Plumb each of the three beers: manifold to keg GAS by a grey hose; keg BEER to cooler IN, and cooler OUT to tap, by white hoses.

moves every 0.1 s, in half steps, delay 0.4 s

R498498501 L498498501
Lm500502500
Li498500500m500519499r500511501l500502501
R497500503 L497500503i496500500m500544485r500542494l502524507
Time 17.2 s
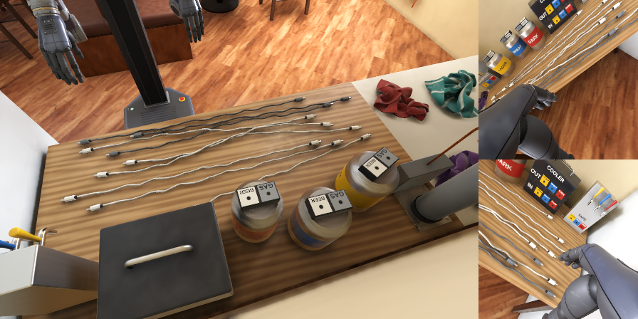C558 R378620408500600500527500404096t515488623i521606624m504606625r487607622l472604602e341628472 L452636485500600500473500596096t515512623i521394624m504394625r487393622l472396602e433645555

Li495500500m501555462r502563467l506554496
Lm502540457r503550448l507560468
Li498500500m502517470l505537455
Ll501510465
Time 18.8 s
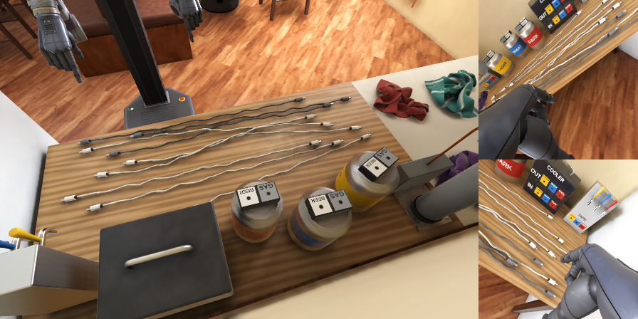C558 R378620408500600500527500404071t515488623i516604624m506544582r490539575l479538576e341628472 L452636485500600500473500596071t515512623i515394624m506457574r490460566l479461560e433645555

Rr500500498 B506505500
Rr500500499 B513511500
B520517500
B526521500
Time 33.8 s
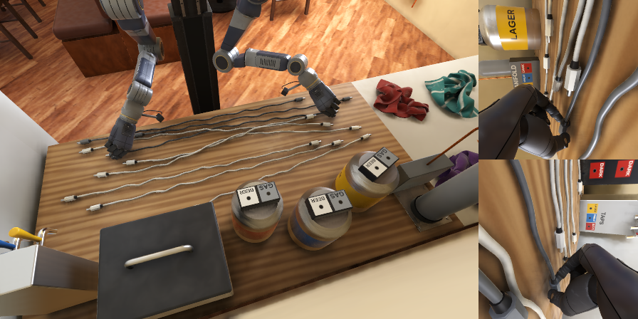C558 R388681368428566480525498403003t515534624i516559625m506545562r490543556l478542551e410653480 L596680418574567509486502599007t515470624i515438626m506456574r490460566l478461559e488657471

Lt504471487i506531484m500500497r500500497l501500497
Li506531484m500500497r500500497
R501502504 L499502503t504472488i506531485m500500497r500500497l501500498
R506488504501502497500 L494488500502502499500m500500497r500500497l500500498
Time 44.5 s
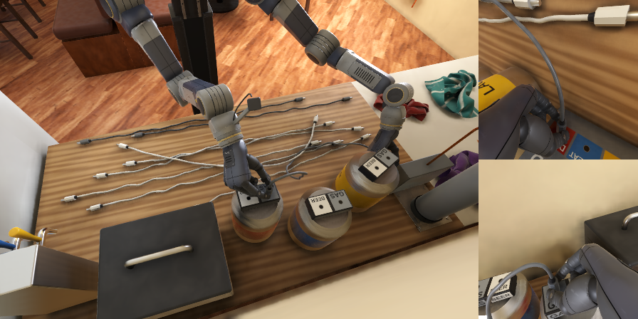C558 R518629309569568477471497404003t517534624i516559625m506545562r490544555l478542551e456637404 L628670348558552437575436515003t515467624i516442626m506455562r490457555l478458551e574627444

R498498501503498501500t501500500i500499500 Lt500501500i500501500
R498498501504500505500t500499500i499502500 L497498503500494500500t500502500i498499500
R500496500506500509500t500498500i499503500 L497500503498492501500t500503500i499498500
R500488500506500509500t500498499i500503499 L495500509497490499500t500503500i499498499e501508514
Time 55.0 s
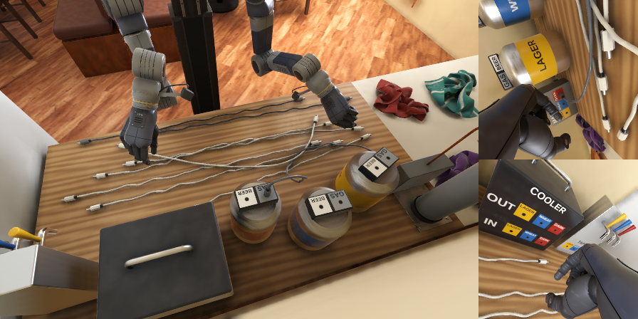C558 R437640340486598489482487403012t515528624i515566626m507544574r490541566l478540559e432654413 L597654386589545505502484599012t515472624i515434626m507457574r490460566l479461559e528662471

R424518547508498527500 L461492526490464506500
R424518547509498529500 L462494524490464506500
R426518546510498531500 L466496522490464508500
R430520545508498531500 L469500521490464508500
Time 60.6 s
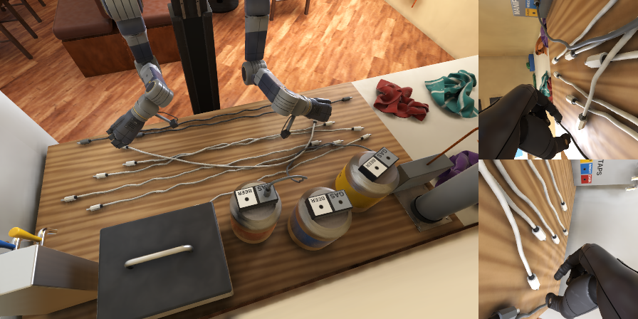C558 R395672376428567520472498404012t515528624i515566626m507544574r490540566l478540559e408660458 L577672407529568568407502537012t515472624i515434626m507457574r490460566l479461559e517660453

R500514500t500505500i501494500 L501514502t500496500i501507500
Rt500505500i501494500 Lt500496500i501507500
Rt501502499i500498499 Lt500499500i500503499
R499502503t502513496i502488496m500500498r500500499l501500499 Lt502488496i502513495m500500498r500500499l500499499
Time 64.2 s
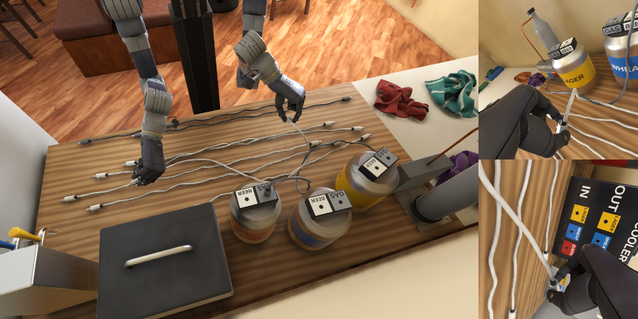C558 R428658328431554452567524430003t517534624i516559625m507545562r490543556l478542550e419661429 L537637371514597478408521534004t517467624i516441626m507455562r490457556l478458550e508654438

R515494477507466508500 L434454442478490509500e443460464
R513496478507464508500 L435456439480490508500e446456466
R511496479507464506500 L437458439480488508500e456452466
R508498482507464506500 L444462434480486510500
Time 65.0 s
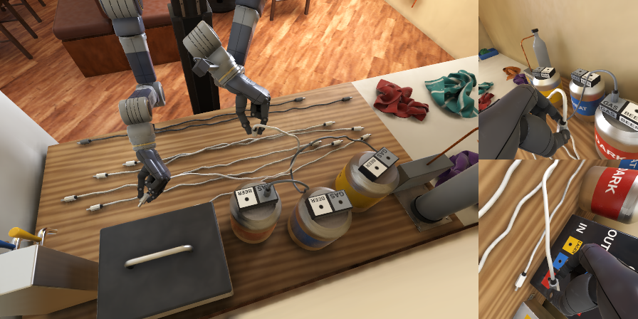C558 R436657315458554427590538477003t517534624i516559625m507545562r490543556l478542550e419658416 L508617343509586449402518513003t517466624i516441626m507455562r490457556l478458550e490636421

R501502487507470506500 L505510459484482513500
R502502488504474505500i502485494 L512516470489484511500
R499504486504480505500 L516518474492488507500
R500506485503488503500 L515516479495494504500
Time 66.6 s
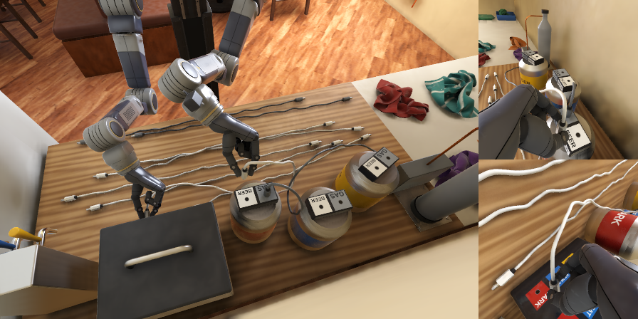C558 R438660305489559420586547522004t516533624i516560625m507545562r490543556l478542550e417651403 L505619316510574434401500485004t514468624i516441626m507455562r490457556l478458550e488623411

hold
R499498503 L501498502
R494506502501498502500t499514496 L500498494501498502500
R488514503503496501500 L500496483500498504500
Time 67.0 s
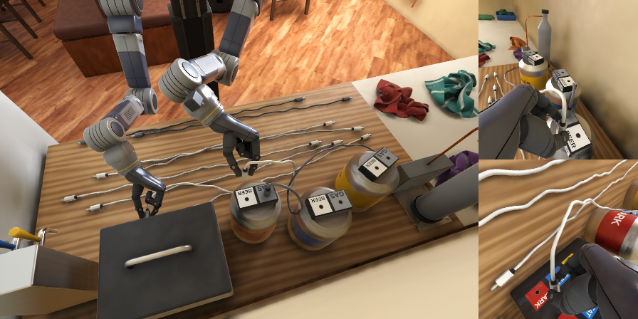C558 R438660305489559420586547522004t516533624i516560625m507545562r490543556l478542550e417651403 L505619316510574434401500485005t515468624i516442625m507455562r490457556l478458550e488623411

R485522500504496500500 L502500473500498506500t501485496i502516494
R481528497503496501500 L503506469t502482494i503519492
R484526493 L502510471500500504500t502479493i503522491
R490522491502498499500 L504510477t502476491i504524489
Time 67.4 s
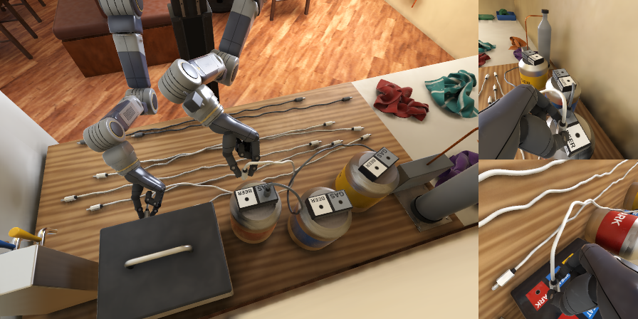C558 R437660305489559420585547523004t515533624i516560625m507545562r490543556l478542550e417651403 L505619316510575434401500484005t515468624i516442625m507455562r490457556l478458550e488622411

R496516489 L505510485t503474490i500527487
R501508487 L506514493t508472488i497528485
R505504490 L506512498t511472488
R504500494 L504508500i505529485
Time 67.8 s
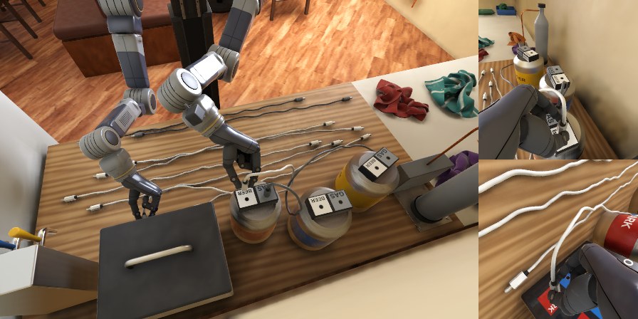C558 R434666303491561421584547526004t514533624i516560625m507545562r490543556l478542550e415651403 L505621309508575434402496483004t515467624i521442626m507455562r490457556l478458550e489615407

R504500499 Lt507478491i504522490
Lt501486496i502514495r500500499
L501498504t497487496i502513495
hold
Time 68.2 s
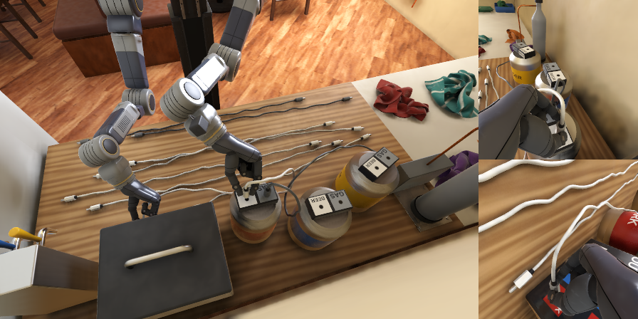C558 R433669300491562422584546527004t514533624i516560625m507545562r490543556l478542550e415650401 L506624306508575434402496483003t513467624i516442625m507455562r490457556l478458550e490614406

hold
hold
hold
hold
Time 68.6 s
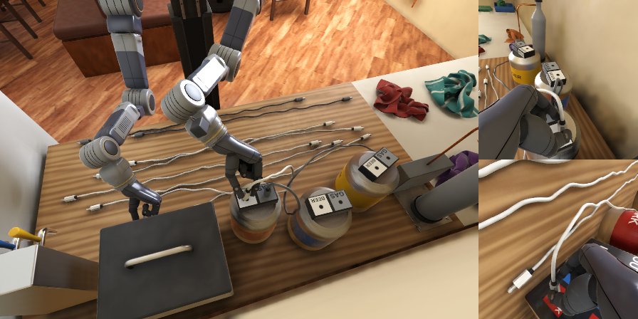C558 R434670300491562422584546527004t514533624i516560625m507545562r490543556l478542550e415650401 L506624306508575434402495483004t519468624i516442625m507455562r490457555l478458550e490614406

hold
Rt502514495
hold
L501498504503500501500t497487496i503514495
L501498502507500502500
L501496502510500503500
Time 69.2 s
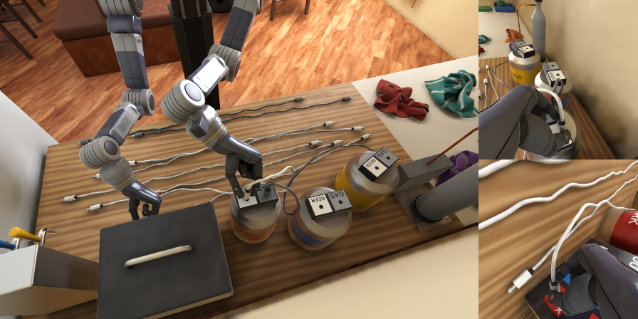C558 R434670300491562422584546527004t514533624i516560625m507545562r490543556l478542550e415650401 L506624306508575434402496483004t518468624i516442625m507455562r490457555l478458550e490614406

L501496502510500503500
L501496502510500503500i501515495
L500496504510500503500t499485495i501516494
L501496504507500502500t499487496i502515495
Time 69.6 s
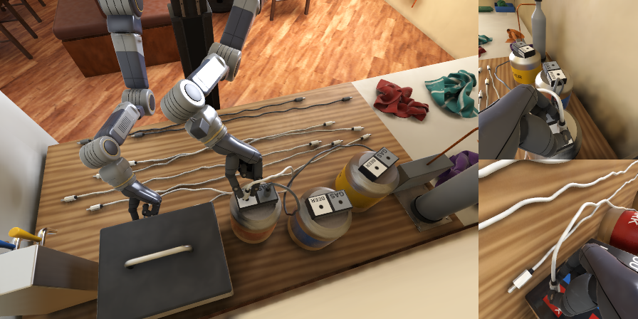C558 R434670300491562422584546527004t515533624i516560625m507545562r490543556l478542550e415650401 L506624306507577436402495483004t517468624i517441626m507455562r490457555l478458550e490612406

L503500501504500500500
hold
L501500504502500499500
hold
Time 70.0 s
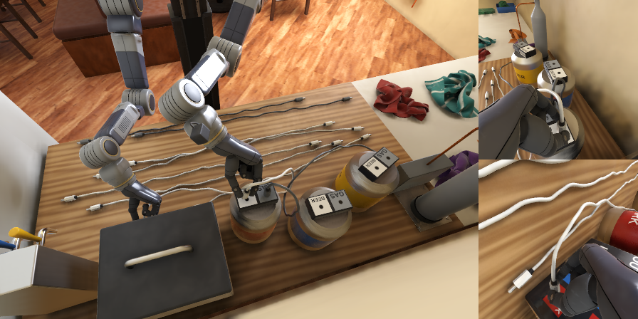C558 R434670300491562422584546527004t515533624i516560625m507545562r490543556l478542550e415650401 L505624306506581442402495483004t516468624i516441626m507455562r490457555l478458550e490607404

hold
hold
L501498504
hold
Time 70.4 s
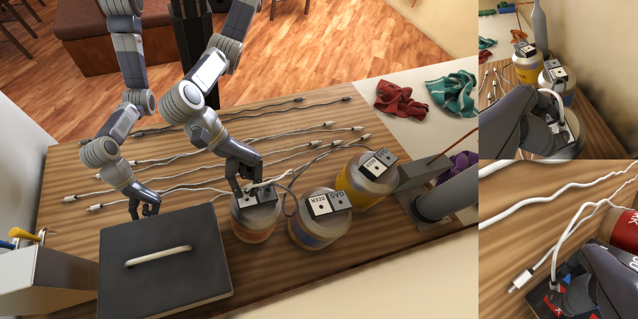C558 R434670300491562422584546527004t515533624i516560625m507545562r490543556l478542550e415650401 L505625306506583445402495482004t516468624i516441626m507455562r490457555l478458550e491604403

R501498502498502501500 L503498503499500503500
R500500500496504500500 L503500503497500508500
R503502497496506500500 L505500502497500510500
R505502496 L503500503
R505502496498500501500 L503502503499502503500
R504500494 L503506503
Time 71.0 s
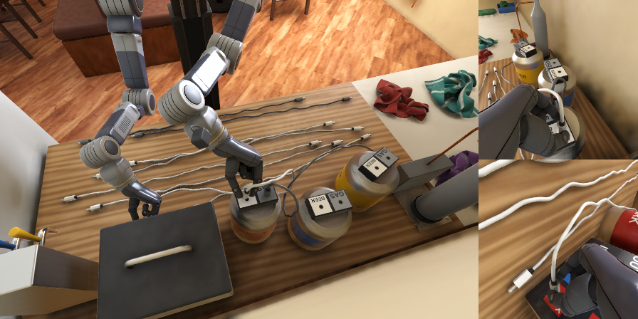C558 R434670300490561421585547526004t515533624i516560625m507545562r490543556l478542550e415650401 L505624305505583444402494482004t516468624i516441626m507455562r490457555l478458550e491604403

R505498496 L504506505
R504498499 L504506505
R502502499 L504506505t500484495i502518493
R501502497 L507506506t500481493i503521491r500500501
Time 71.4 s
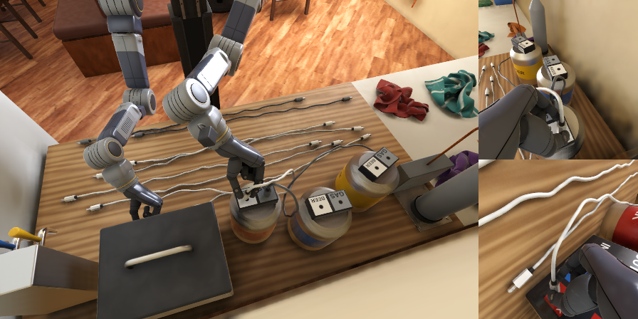C558 R434671298489560421585547523004t515533624i516560625m507545562r490543556l478542550e416650402 L506625305501582443402489483004t516468624i516441626m507455562r490457555l478458550e491606403

R502502499 Lt500478491i504524489
R505500502 L504506500t500475490i505526488
R508496503 L503506497501498497500t500472489i505528486
R507492502 L500506496t500471488i505530485
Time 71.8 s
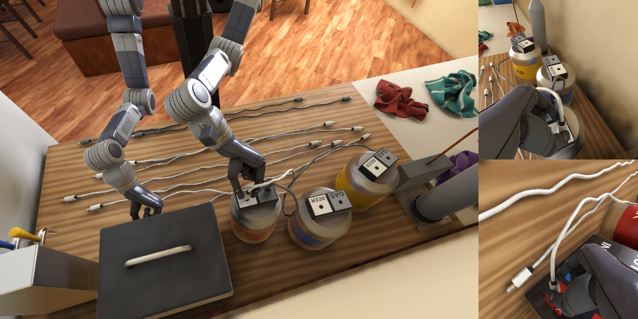C558 R435671297489560420585547523004t515533624i516560625m507545562r490543556l478542550e416650401 L506625305501582443402489483004t517468624i516442626m507455562r490457555l478458550e491607403

R502490499 L496506500
R497492499 L493508505
R493494498500498500500 L495508509
R492498497 L496508512502502499500
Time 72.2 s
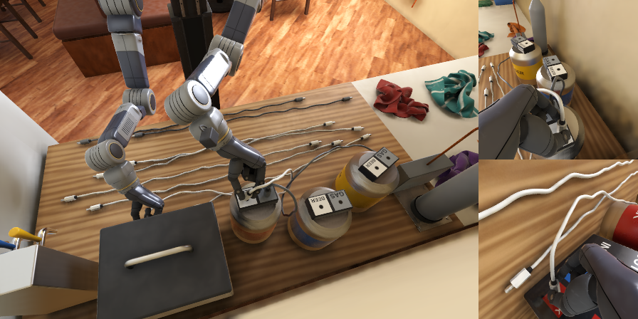C558 R435671297489559420585547523004t515533624i516560625m507545562r490543556l478542550e416650401 L506626305502582443402490482003t517467624i516442626m507455562r490457556l478458550e492606403

R494502496t501517494i503483493 L500510511
R497506497500500500500t502520493i504480492 L504510509
R500504500t502523491i504477490 L506510504502500499500
R504502500t503525490i504474489 L506510500t498472488
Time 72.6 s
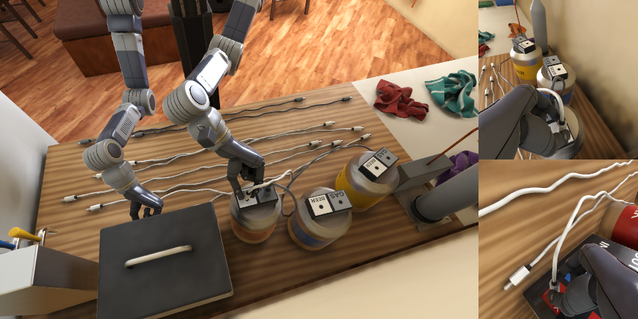C558 R435670297490560421585547524004t515534624i516560625m507545562r490543556l478542550e416649400 L506626305502582443402490482003t517467624i516442626m507455562r490457556l478458550e491606403

R508500499t502518494i500481492 L504512499
R507498497503496501500t504519494i499480492 L498514501503500497500
R504494494t504522492i501477490 L497518503502500495500
R503496490503496501500t504526490i502474488 L497524503503502492500
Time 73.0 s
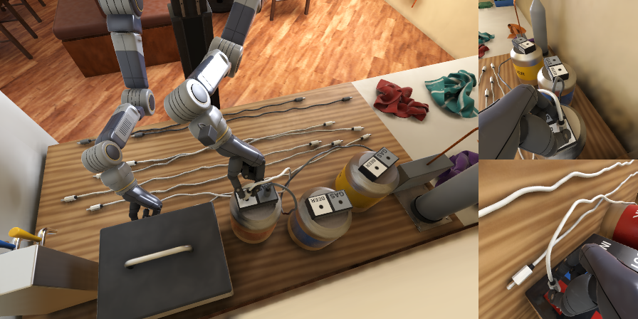C558 R434671296490560420585547524003t514534624i521559625m507545562r490543556l478542550e415649400 L506626306502582443402491483003t519467624i516442625m507455562r490457556l478458550e491608404

R505500491503494501500t503528488i498472486 L497528503505502491500
R507500491503494501500t504530487i498471485 L499530503t495472488i506530484
R504498488i504471485 L499532503506502498500t499472488i506530485
R503498492t505530487
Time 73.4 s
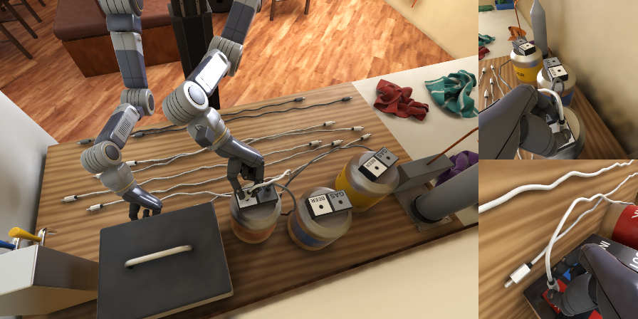C558 R435670296491560421584547526002t516534624i525558626m507545562r490543556l478542550e415648399 L506626306505581442402494483003t519467624i516442626m507455562r490457556l478458550e491607403

R502498495497502499500 L499526503505500502500
R502498499 L500514500503498507500
R501496502497504499500 L500504500t491475489
L501504502501500504500
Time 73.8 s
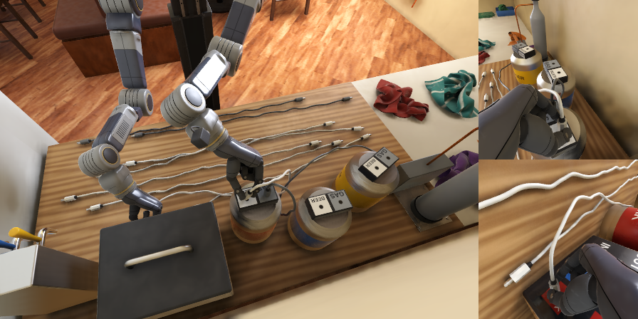C558 R435670295492562422583547530003t516534624i516559625m507545562r490543556l478542550e415646396 L506626306507581442401497484002t522466623i516442626m507455562r490457556l478458550e491608404

hold
Lt490475489i506530484
hold
L501502504
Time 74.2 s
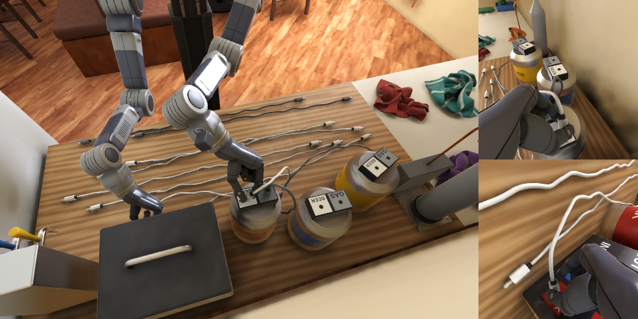C558 R435671295491562422584547527003t516534624i516559625m507545562r490543556l478542550e415647397 L506628305505582443402494483001t527464623i516442626m507455562r490457556l478458550e491608404

L503498503501500504500t489475489
L503492501500500506500
L503488501
L500486504499500503500
